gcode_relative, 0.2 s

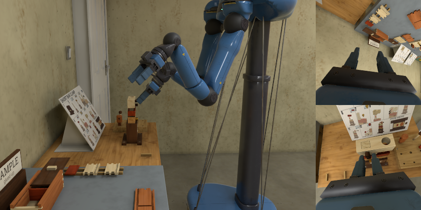R 538 127 227, 69 2 -73, 1 -100 -1, 22. L 543 484 386, 66 39 -64, -50 87 1, 52. Base. Camera 499 1584 540, -4 -97 -23, -100 4 0

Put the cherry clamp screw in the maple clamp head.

T1 G91 G1 X-17.6 Y-10.2 Z12.5 A0.0 B0.3 C0.0 S22.5
